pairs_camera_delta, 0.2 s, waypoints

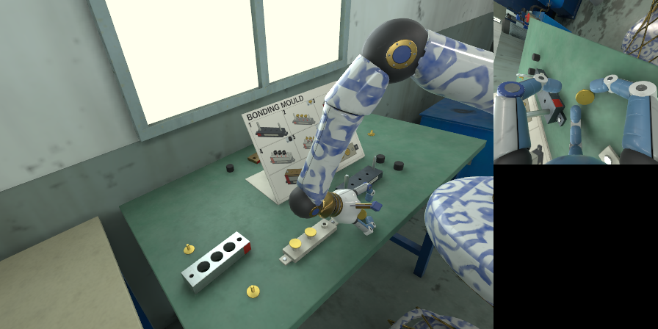R 327 123 739, 78 17 60, -36 90 23, 47, tips 0 -31 133, 27 15 133, -27 16 133. Base. Camera 1375, -12 -85 -52

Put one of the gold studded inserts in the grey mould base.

position x=+2 y=+0 z=+2 rotation rx=+0.0 ry=-0.1 rz=+0.1 grip=+1 thumb thumb_x=+0 thumb_y=-1 thumb_z=+1 index index_x=+0 index_y=+1 index_z=+0 middle middle_x=+0 middle_y=+0 middle_z=+0
